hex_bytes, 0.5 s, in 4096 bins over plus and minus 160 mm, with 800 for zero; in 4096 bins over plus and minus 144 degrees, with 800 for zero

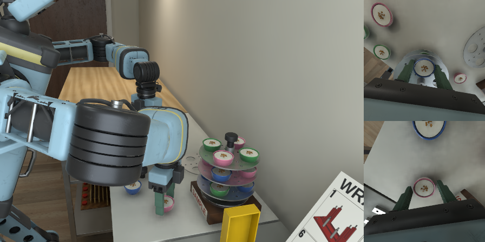R -22 482 611, 1 100 0, 33 -1 95, 63. L -111 410 938, 0 100 -1, 79 -1 -62, 50. Camera 507, 2 37 93, 100 -5 0

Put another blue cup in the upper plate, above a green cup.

8037FE807800800800D167FD8018068038008006C8
